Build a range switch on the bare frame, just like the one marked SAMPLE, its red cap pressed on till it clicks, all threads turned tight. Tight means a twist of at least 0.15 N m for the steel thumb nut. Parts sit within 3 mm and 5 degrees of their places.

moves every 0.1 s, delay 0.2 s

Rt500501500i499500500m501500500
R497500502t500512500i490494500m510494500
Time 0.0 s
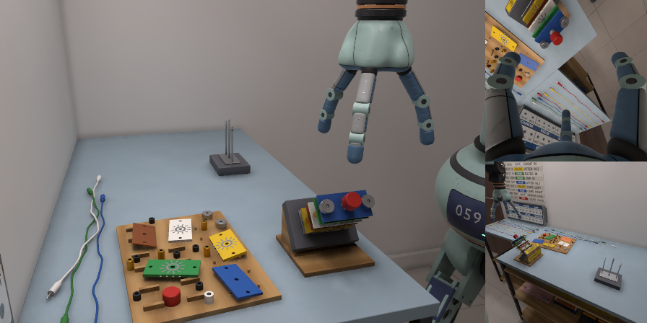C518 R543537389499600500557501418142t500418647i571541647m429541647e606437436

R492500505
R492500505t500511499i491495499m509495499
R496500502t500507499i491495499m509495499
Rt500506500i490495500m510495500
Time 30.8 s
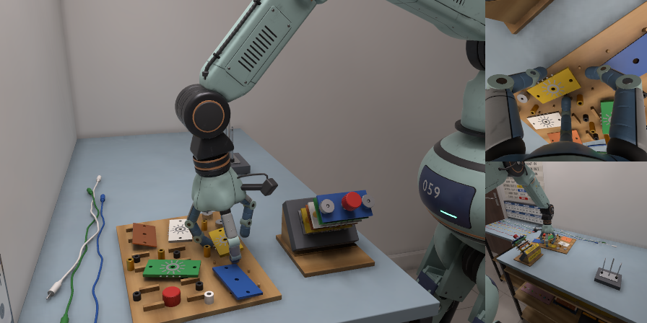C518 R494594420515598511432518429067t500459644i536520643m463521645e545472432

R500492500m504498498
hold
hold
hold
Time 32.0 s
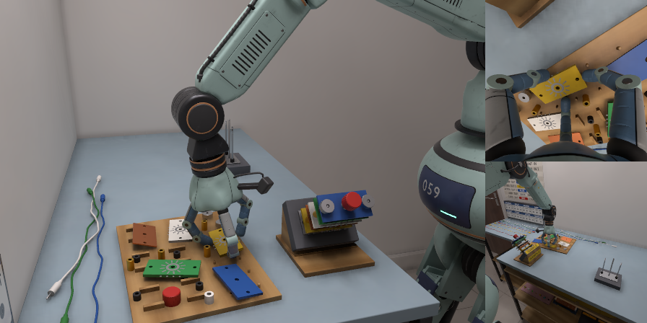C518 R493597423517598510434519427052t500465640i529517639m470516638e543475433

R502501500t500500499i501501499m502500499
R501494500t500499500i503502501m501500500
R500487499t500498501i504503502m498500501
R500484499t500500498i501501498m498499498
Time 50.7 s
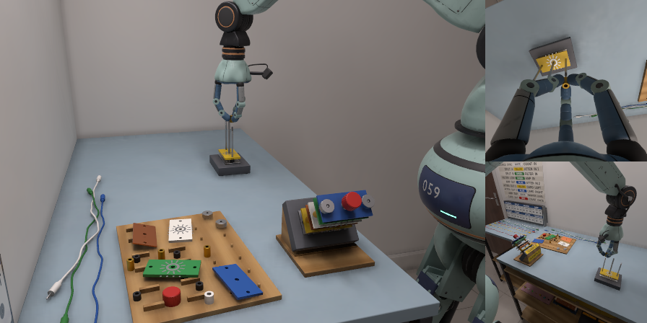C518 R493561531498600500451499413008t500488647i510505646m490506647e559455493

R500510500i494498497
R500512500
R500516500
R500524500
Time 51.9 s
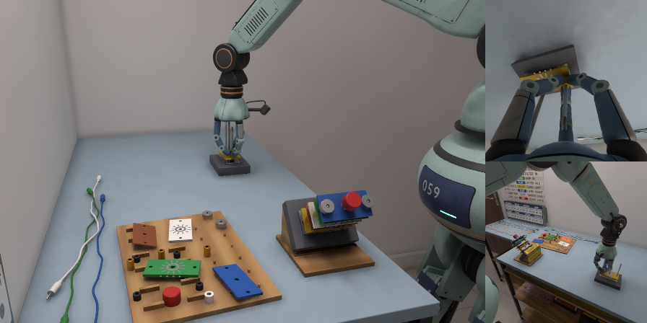C518 R493586531500600502451502413007t500488647i510505646m490505647e551468495

Rt500502499i497499499m502498499
R500501500500500499500t500499500i500500501m501500500
Rt500498500i502501500m498501500
Rt500496500i504502500m497502500
Rt500496500m496502500
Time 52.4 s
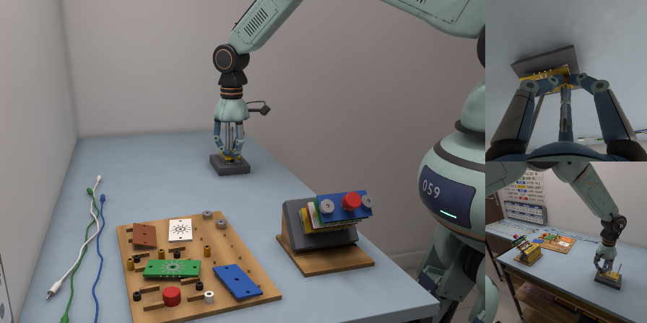C518 R493586531500600503451502413009t500487647i511505647m489506647e551469496

Ri503502500m497502500
hold
Ri501501500
hold
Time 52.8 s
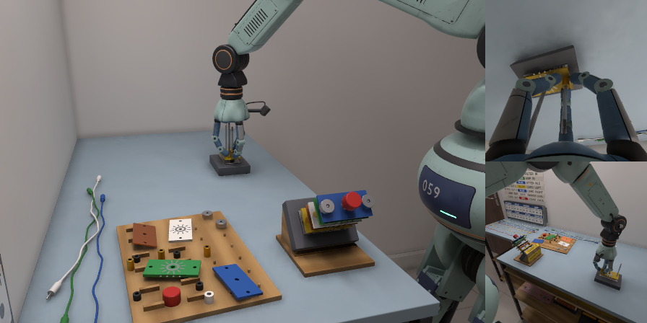C518 R493586531501600503451502413018t500483647i514508647m485508647e551469496

hold
R500488500
R500475500
R500464500
R500456499
R498453490500498500500
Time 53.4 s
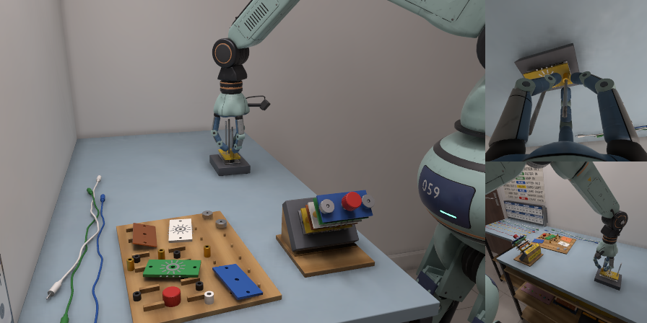C518 R493581531500600503451502413018t500483647i515508647m485508647e552466495

R495458479500497500500
R491480462499495500500
R487501447499493499500
R486512443499493499500
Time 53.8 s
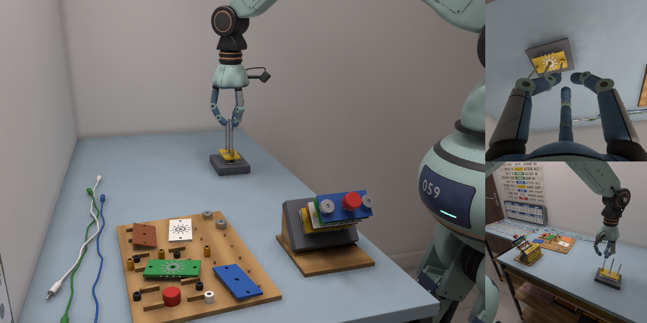C518 R491560524499600503454502411018t500483647i515508647m485508647e558453487

R485513441499493500500
R486512443500493500500
R487512442499493500500
R487512442499493500500
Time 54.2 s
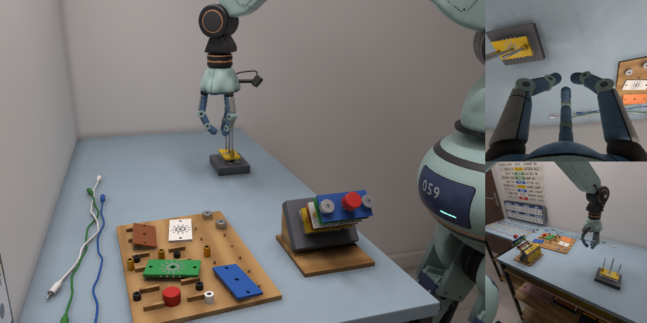C518 R485565499500600502464502407018t500483647i515508647m485508647e553454475

R486512443499492500500
R486512442499492500500
R486512442499493500500
R486512443499493500500
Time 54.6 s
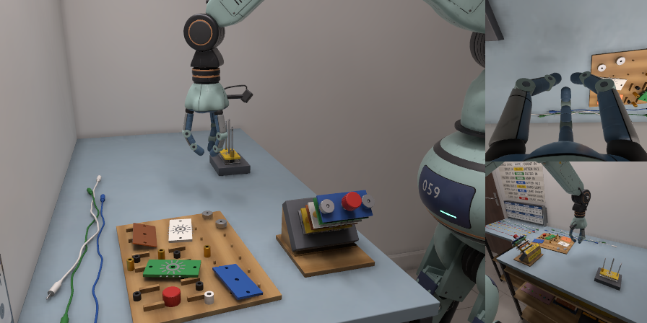C518 R480569477500600502474502403018t500483647i515508647m485508647e550456466

R487512443499493501500
R486512441499492501500
R486512442499492500500
R486512443499493500500
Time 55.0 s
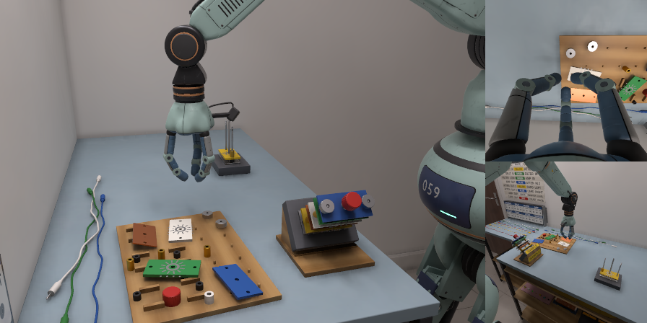C518 R473576447500600501486501401018t500483647i515508647m485508647e544465450

R487512444499493501500
R488513449499493501500
R490514458499495500500
R494517474499497500500
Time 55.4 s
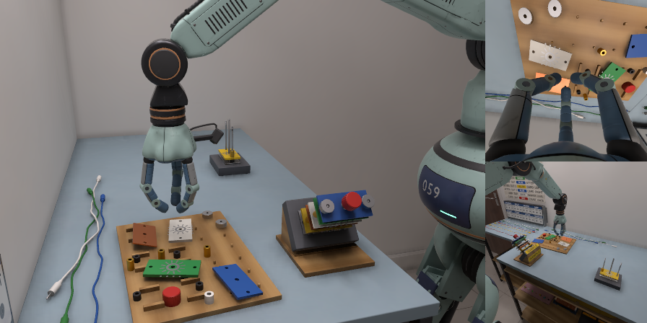C518 R468580425500600501496501400018t500483647i515508647m485508647e542474440

R497519487
R499512497
hold
R500500500
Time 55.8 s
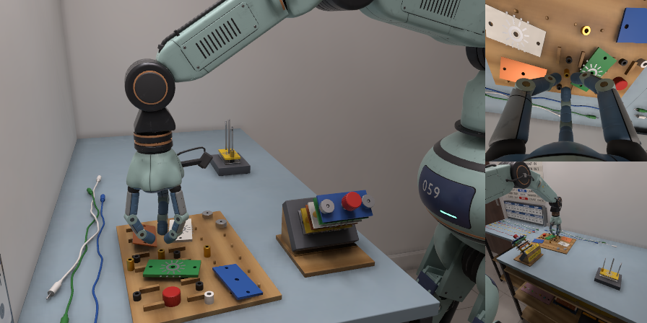C518 R465587412500600500501500400018t500483647i515508647m485508647e540485433

hold
R500501500
R500505500
R500509500
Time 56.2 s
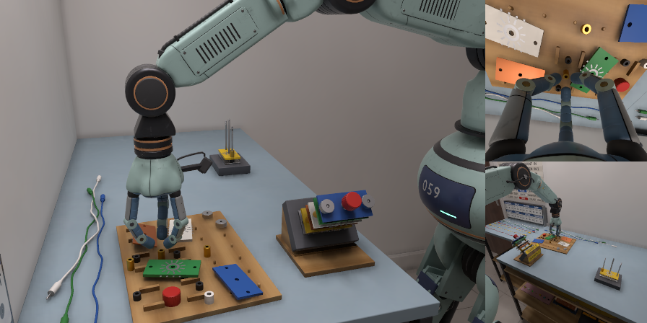C518 R465588412500600500501500400018t500483647i515508647m485508647e539486433

R500511500
R500510500
R499506500
hold
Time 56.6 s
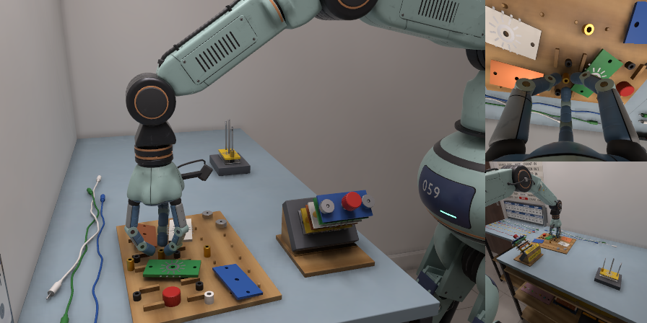C518 R465592412500600500501500400018t500483647i515508647m485508647e539488433

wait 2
Rt500506500i495498500m505498500
hold
Rt500506500i495498500m505497500
Rt500506500i495497500m505497500
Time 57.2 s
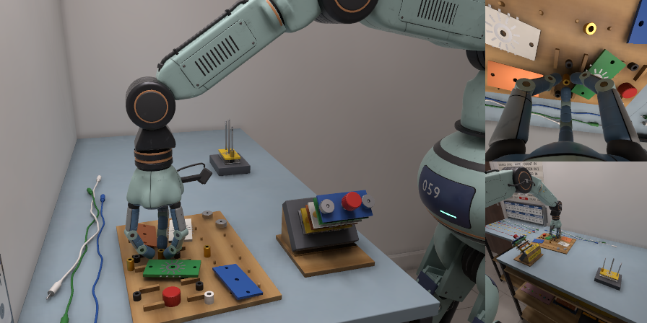C518 R465593412500600500501500400017t500484647i514508647m486508647e539489433

Rt500500499i499499499m505497499
Rt500504498i495497497m504498498
Rt500505496i493495495m506497495
Rt500506497i493496496m505497496
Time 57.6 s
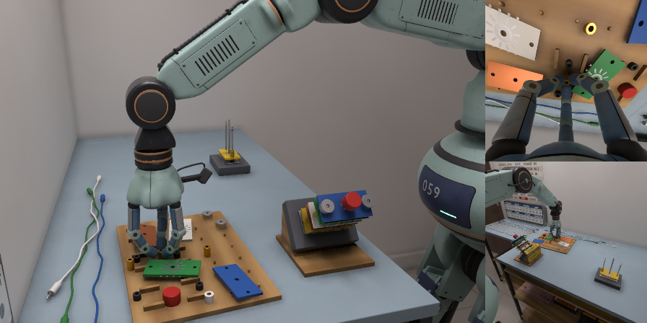C518 R465593412500600500501500400009t500488647i511507648m490506648e539489433

hold
Rt500505498
hold
hold
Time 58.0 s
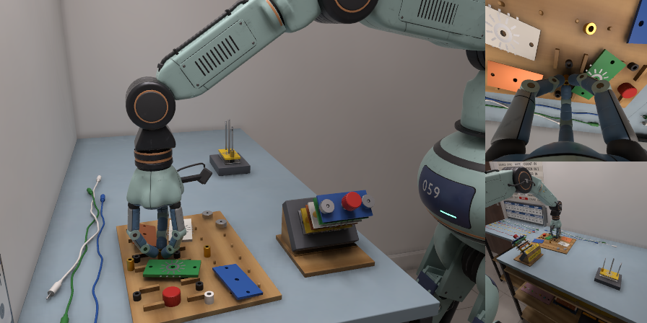C518 R465593412500600500501500400007t500489646i511507647m490505646e539489433

R500495500
R501490501
R501483503
R502478509
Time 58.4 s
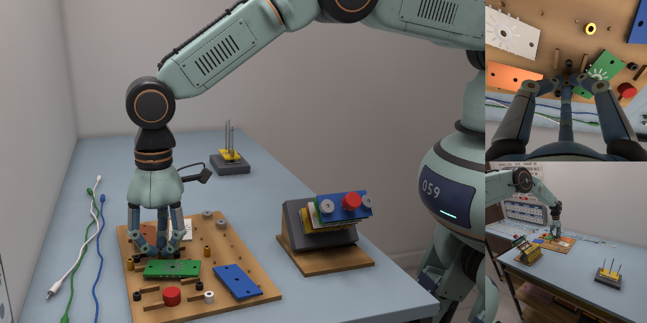C518 R465592412500600500501500400007t500489647i511507647m490505646e539487433

R504480526
R507485544
R509487556
R511487561
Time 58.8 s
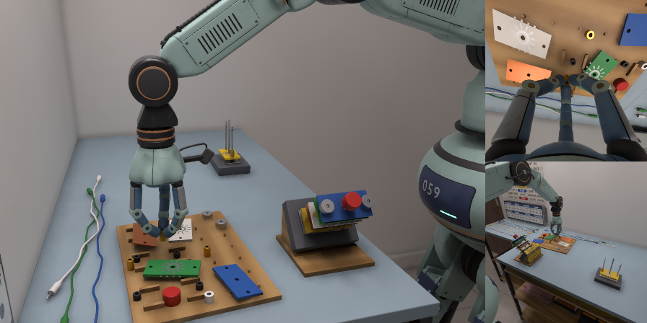C518 R466584418500600500501500400007t500489647i511507647m490505646e540480436

R511486562
R511486562
R510487562
R510487561
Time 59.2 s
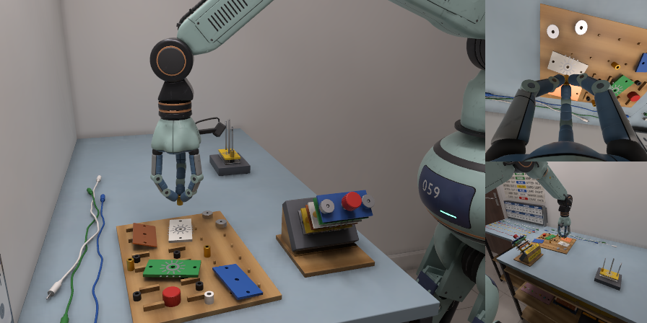C518 R470579444500600499501499400007t500489647i511507647m490505646e543468450

R510486560501500499500
R511486562
R511487561
R510487561500500499500
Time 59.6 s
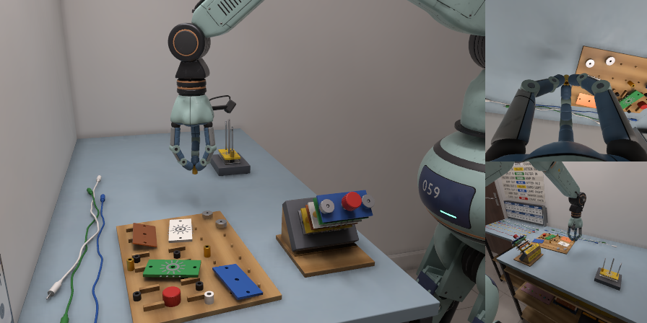C518 R475572471500600500501500400007t500489647i511507647m490505646e546461464

R510486562
R510487562
R511487562i494495497m505498498
R510487560
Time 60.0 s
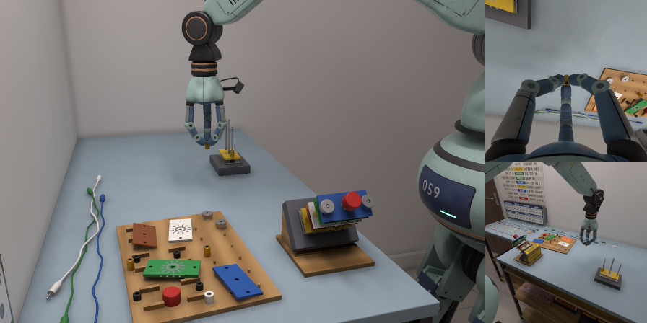C518 R480566502501600499502499400007t500489647i511507647m490505646e551459481

R510487561
R510487561
R509488556501500499500
R508491548
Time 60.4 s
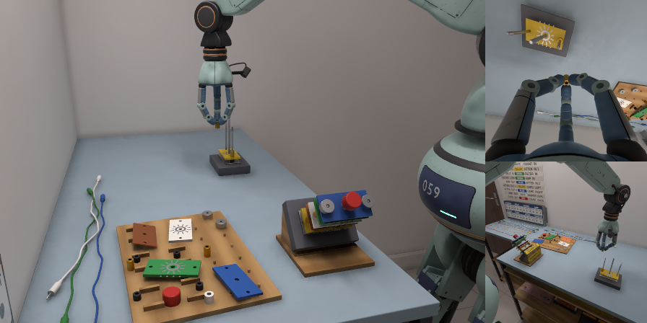C518 R484561526501600499502499400007t500489647i511506647m490506646e553461491

R506501533
R503510518
R501508508
hold
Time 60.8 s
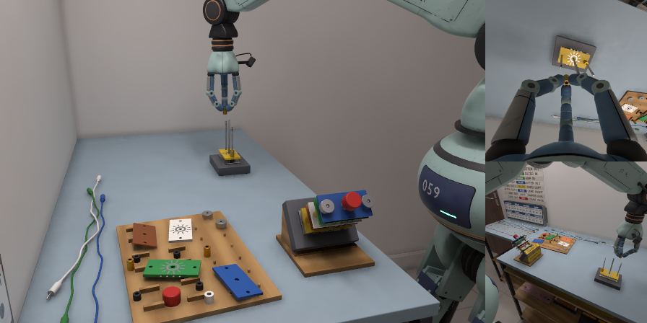C518 R487558546502600500501500400007t500489647i511506647m490506646e555468501

hold
hold
R500505500
R500510500499500499500
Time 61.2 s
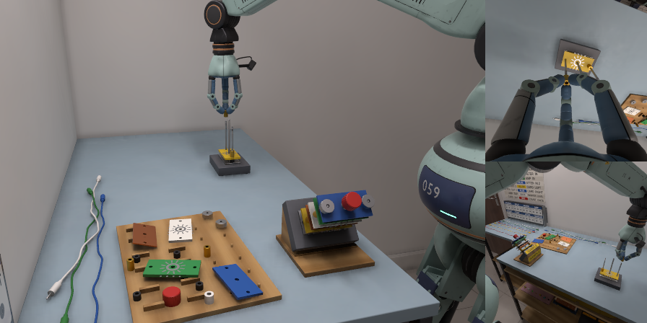C518 R488560548502600500501500400007t500489647i511506647m490506646e554469502

R500512500
R500514500
R499520500
R499528500
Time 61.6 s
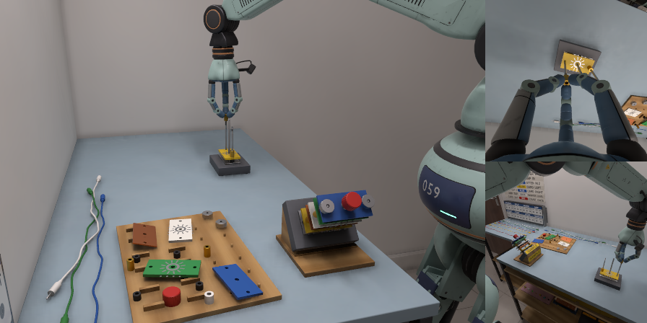C518 R488563548503600499501499400007t500489647i511506647m490506646e554472503

R500535501
R500536501
R500528500
R500520499
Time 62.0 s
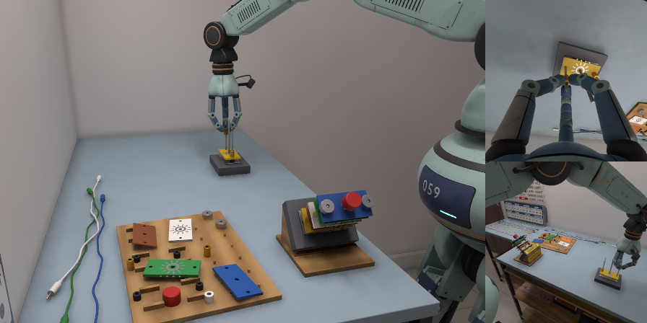C518 R488575549504600499502499400007t500489647i511506647m490506646e552478504

R500510500
R500503500
R500500500
Ri493496496
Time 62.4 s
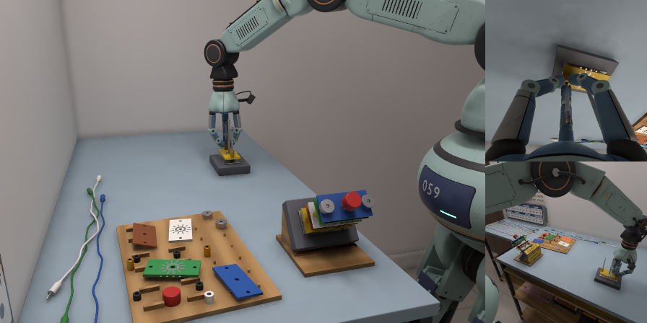C518 R488584549503600499502499400007t500489647i511506647m490506646e550483505

Rt500504498m504498498
Rt500494503i502501501m495503502
Rt500475507i520512506m475515507
Rt500449505i544525505m460523506
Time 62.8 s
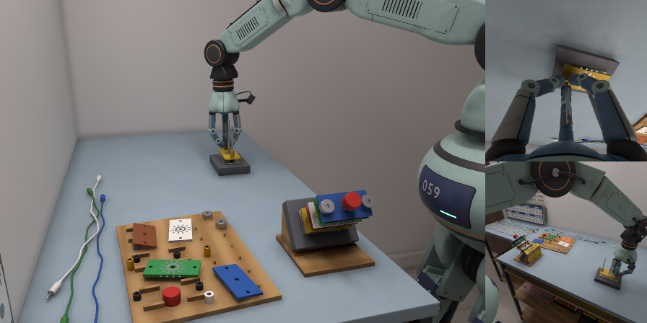C518 R488584549503600499502499400007t500489647i511506647m490506647e550483505

Rt500444500i553530500m451528500
Rt500456494i537521497m461522495
Rt500475494i525514493m473515493
Rt500489496
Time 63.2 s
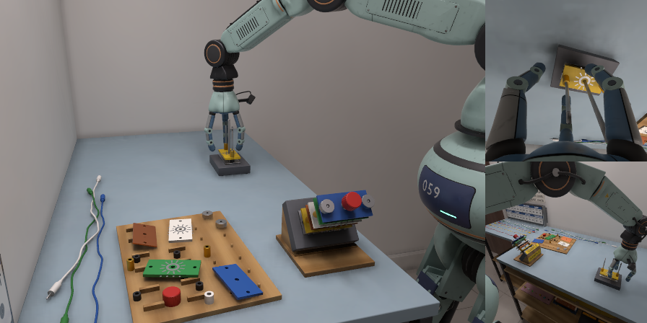C518 R488584549503600499502499400091t500444653i546527654m456526654e550483505

Rt500495498
Rt500497499
hold
R500494500t500513500i490495500m510494500
